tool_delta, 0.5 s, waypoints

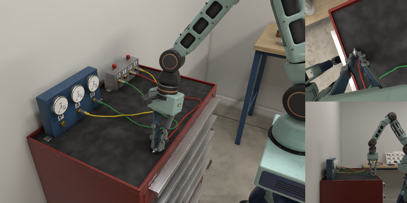R 20 619 682, -14 96 -22, -83 1 56, 13. Base. Camera 646, 0 55 83, 100 0 0

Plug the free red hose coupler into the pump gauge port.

R533530447489500538487 B500500500
